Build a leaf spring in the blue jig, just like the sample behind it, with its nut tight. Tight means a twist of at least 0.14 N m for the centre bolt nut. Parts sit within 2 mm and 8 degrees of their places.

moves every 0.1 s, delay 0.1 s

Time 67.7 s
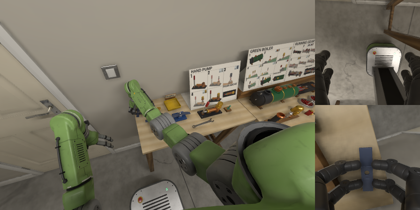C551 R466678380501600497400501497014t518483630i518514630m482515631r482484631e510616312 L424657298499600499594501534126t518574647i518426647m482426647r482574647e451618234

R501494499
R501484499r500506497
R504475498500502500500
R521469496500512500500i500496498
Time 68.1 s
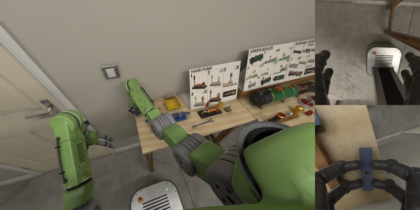C551 R467672379501600497400501498014t518483630i518514630m482515631r482484631e511615311 L424657297499600499594501534126t518574647i518426647m482426647r482574647e451618234

R540470493500522500500
R553480491500528500500
R561490491499530500500
R564496492499531499500
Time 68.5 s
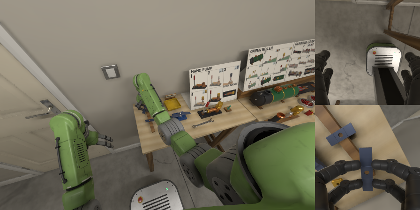C551 R489663376499600498407500536014t518483630i518514630m482514631r482484631e523621306 L424657297500600499594501534126t518574647i518426647m482426647r482574647e451618234

R563497493499531499500
R562497492499531499500
R562497491499531499500
R563497491499530499500
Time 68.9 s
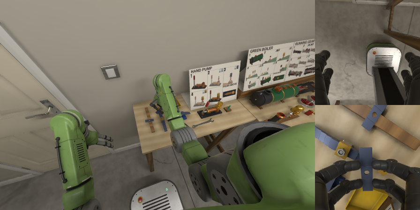C551 R518662372498600498433500574014t518483630i518514630m482514631r482484631e535626299 L424657297500600499594501534126t518574647i518426647m482426647r482574647e451618234

R563497492499529499500
R555498492499526499500
R544499493499521499500
R529503495499512499500
